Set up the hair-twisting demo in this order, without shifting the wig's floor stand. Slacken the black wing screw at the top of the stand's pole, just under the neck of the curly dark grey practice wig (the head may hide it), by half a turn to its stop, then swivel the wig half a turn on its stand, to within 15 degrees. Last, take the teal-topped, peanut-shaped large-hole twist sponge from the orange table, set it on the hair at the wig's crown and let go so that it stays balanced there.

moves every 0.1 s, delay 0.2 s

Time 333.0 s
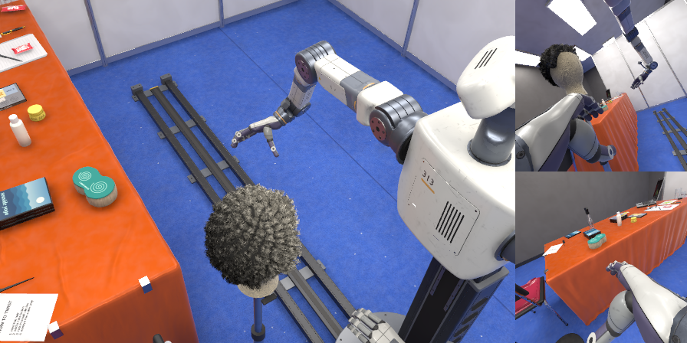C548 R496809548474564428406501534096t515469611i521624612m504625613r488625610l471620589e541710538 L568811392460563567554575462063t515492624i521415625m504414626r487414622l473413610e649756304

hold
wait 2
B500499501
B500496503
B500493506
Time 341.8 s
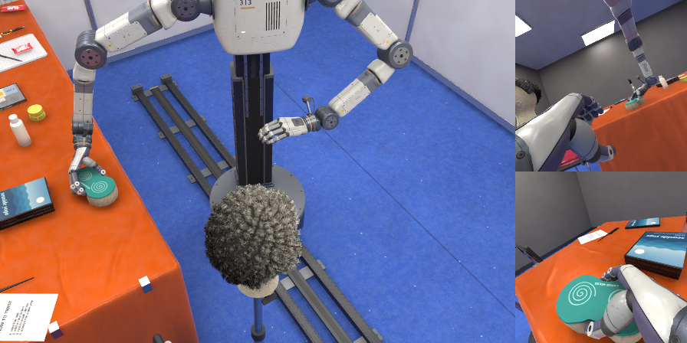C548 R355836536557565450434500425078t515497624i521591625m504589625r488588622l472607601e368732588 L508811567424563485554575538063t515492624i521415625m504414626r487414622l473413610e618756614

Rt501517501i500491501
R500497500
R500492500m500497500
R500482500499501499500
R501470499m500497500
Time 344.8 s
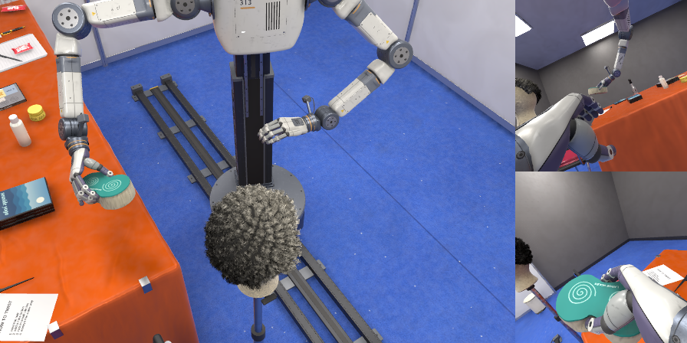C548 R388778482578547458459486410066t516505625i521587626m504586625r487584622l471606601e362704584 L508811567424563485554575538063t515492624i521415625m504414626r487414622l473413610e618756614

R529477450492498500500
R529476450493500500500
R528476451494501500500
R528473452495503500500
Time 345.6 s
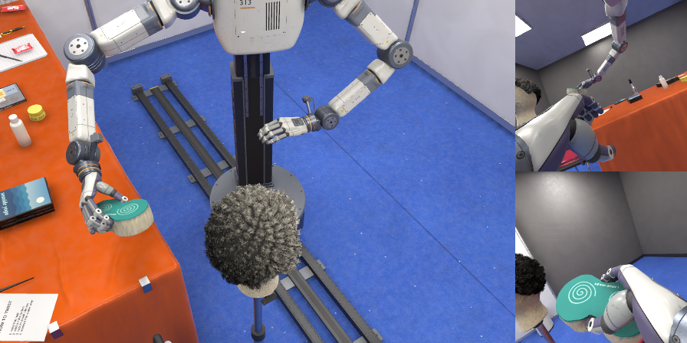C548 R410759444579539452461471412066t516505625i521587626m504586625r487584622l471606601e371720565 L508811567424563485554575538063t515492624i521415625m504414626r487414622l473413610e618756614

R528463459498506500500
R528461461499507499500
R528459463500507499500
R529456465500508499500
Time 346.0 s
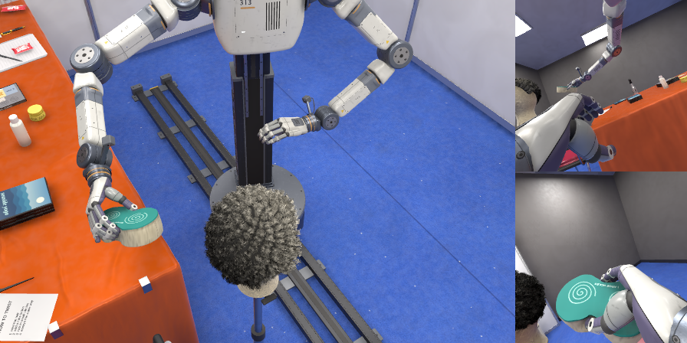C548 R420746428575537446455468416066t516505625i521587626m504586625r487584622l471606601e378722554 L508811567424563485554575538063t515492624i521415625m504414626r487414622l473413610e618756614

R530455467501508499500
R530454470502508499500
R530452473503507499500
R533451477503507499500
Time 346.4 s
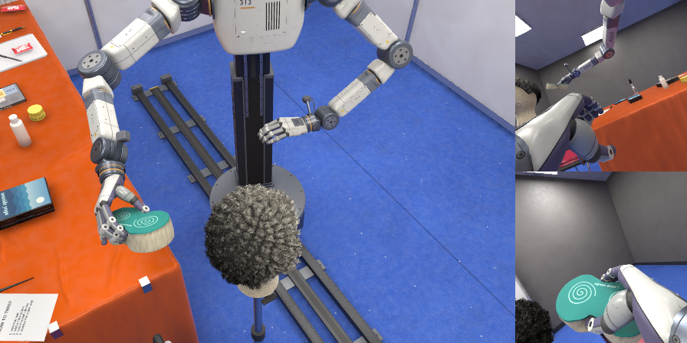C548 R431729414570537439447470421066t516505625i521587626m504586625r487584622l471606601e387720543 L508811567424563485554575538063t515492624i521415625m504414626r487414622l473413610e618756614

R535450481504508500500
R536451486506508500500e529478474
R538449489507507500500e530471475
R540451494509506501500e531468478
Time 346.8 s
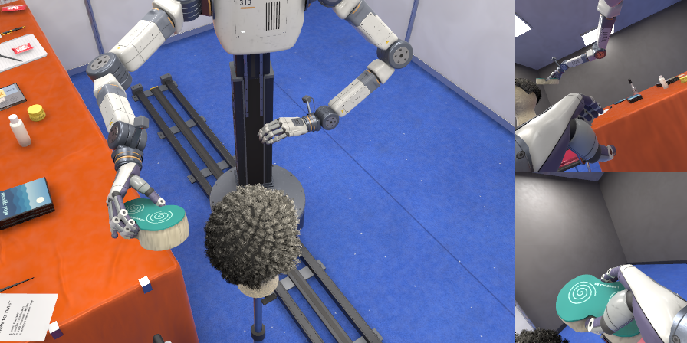C548 R443711406564539434439474425066t516505625i521587626m504586625r487584622l471606601e397715533 L508811567424563485554575538063t515492624i521415625m504414626r487414622l473413610e618756614

R543453499510506502500e535468479
R547457505511505503500e536467482
R550462510512504503500e539465484 Le501499500
R554470514513502504500e541467486
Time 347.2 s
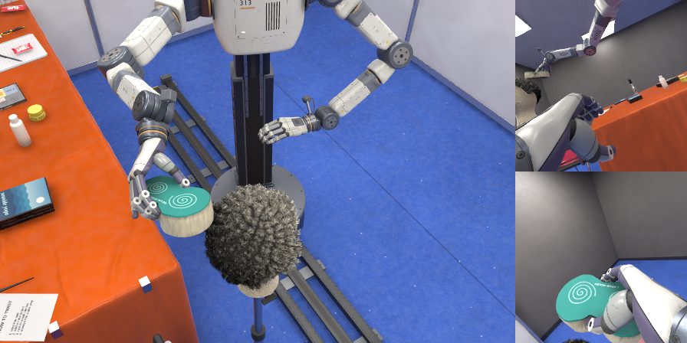C548 R458693404558548434433482428066t516505625i521587626m504586625r487584622l471606601e409704524 L508811567424563485554575538063t515492624i521415625m504414626r487414622l473413610e618756614

R555480516514500505500e542469489
R558494515513497506500
R556506512511495505500
R548517507508494504500
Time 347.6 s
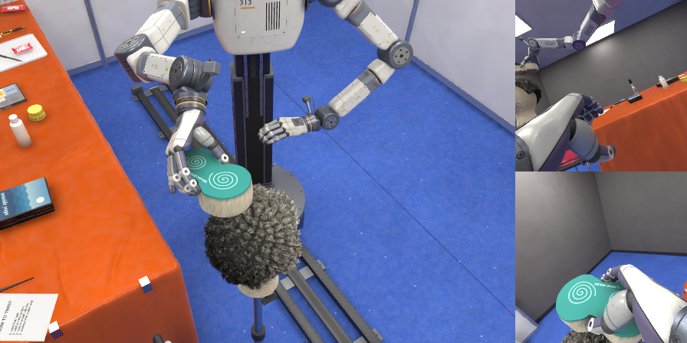C548 R479683409554562443433491427066t516505625i521587626m504586625r487584622l471606601e424691518 L508811567424563485554575538063t515492624i521415625m504414626r487414622l473413610e618756614

R536520502506494503500
R519525499
R507527499
R500528500
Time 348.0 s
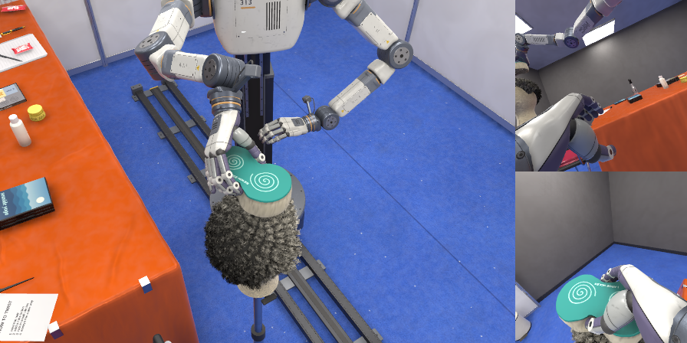C548 R496689412554570454439495421066t516505625i521587626m504586625r487584622l471606601e438689516 L508811567424563485554575538063t515492624i521415625m504414626r487414622l473413610e618756614

R499524500
R500521500
R501516500
R500511500
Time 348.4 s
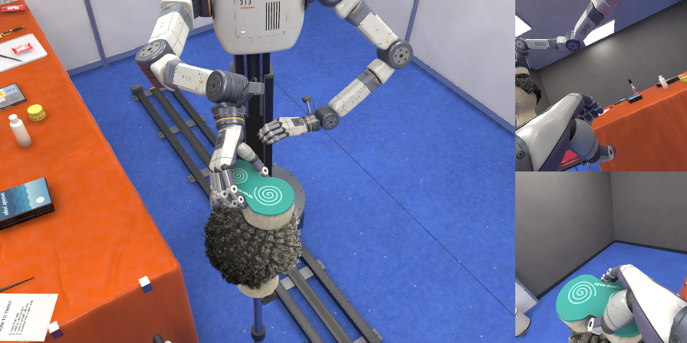C548 R497699412554570454439496421066t516505625i521587626m504586625r487584622l471606601e437694516 L508811567424563485554575538063t515492624i521415625m504414626r487414622l473413610e618756614

R499506500
R499503500e497499500
hold
hold
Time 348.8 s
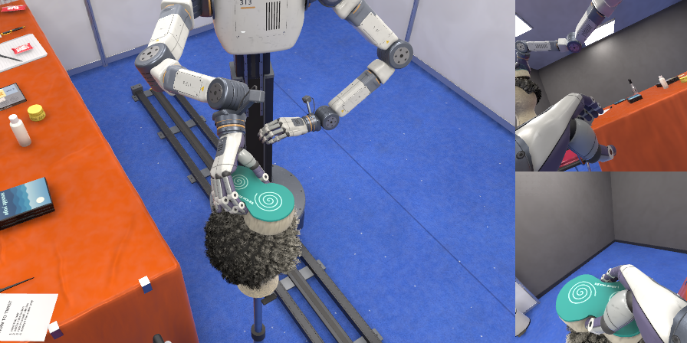C548 R497703412554570454439495421066t516505625i521587626m504586625r487584622l471606601e436697516 L508811567424563485554575538063t515492624i521415625m504414626r487414622l473413610e618756614

hold
hold
Rt499507500i500498499m500501499r500501500l501501499
R500499500t499489499i500514497m500517497r500517497l500507495
Rt498473493i500531490m500533491r500532492l500511491
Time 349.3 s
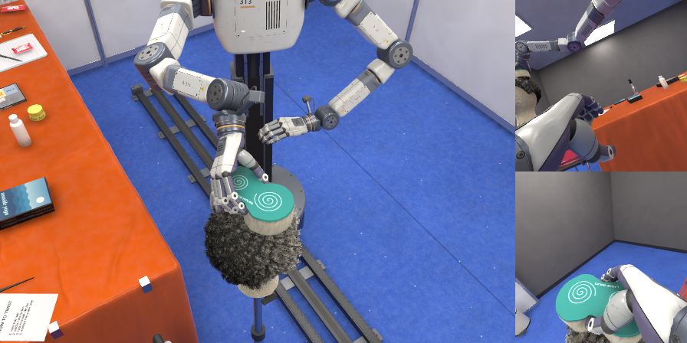C548 R497703412555570454439495421066t516505625i521587626m504586625r487584622l471606601e436696516 L508811567424563485554575538063t515492624i521415625m504414626r487414622l473413610e618755614

R500497500t500469489i500532488m500533489r500534489
R500493500t500475489i500523490r500523490l500505495
R499485501t498488493i500509495m500509496r500511494
R498472503t499496496l499504496
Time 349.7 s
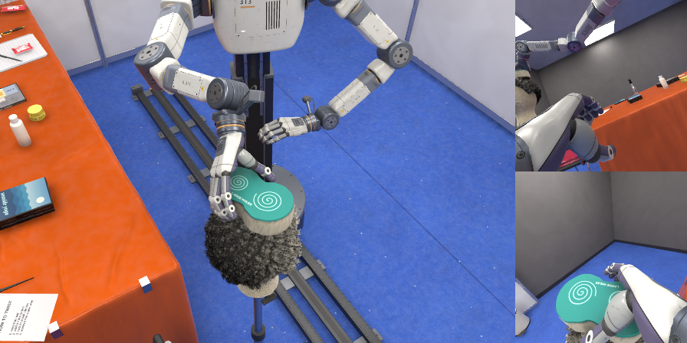C548 R497702412554570454439495421096t515476617i521619615m504619616r487618613l472615594e436696516 L508811567424563485554575538063t515492624i521415625m504414626r487414622l473413610e618755614

R496460505
R493453507t501500499
R489453508l499504496
R487454510e495473504
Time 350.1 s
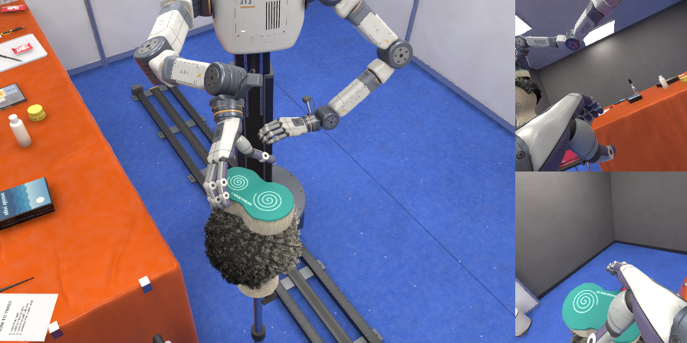C548 R496691413555570454439496421096t514469612i521623613m504624614r487625610l472617592e437692516 L508811567424563485554575538063t515492624i521415625m504414626r487414622l473413610e618755614

R485456511
R485458513l500501499
R485461513
R487467511
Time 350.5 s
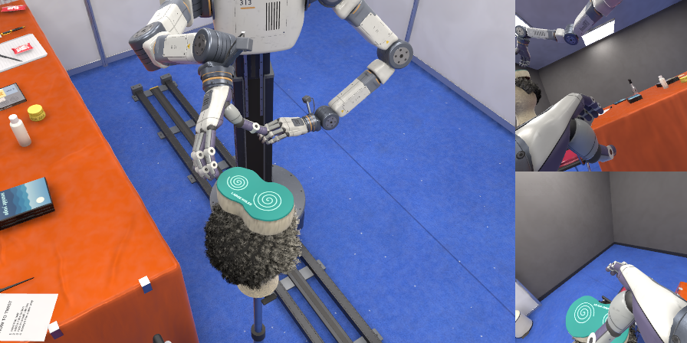C548 R491674417554570454439496421096t515469612i521623613m504624614r487625610l471620589e435682518 L508811567424563485554575538063t515492624i521415625m504414626r487414622l473413610e618756614

R490475508
R494486505
hold
hold
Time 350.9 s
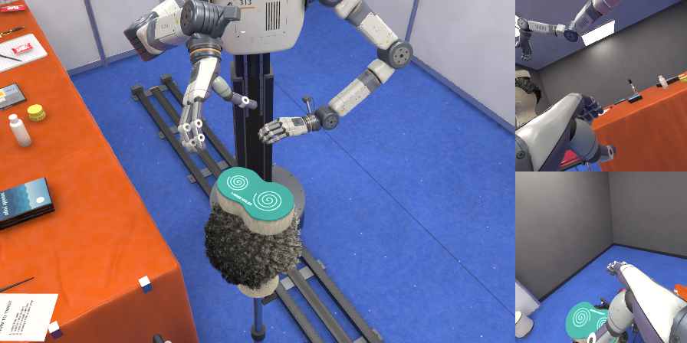C548 R486662421555570454439496421096t515469612i521623613m504624614r487625610l471620589e433676519 L508811567424563485554575538063t515492624i521415625m504414626r487414622l473413610e618756614

hold
hold
hold
hold
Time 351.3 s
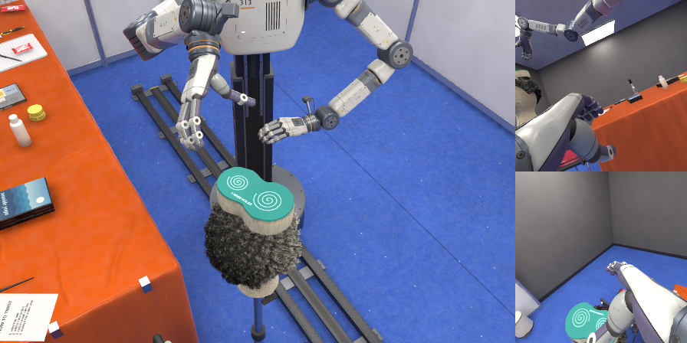C548 R486662421554570454439496421096t515469612i521623613m504624614r487625610l471620589e433676519 L508811567424563485554575538063t515492624i521415625m504414626r487414622l473413610e618756614

hold
hold
hold
hold
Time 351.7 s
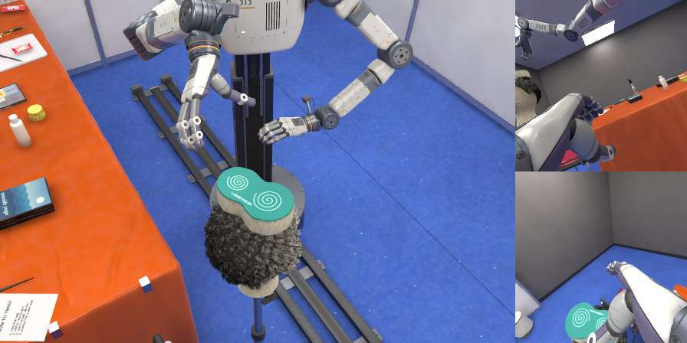C548 R486662421554570454439496421096t515469612i521623613m504624614r487625610l471620589e433676519 L508811567424563485554575538063t515492624i521415625m504414626r487414622l473413610e618756614

done
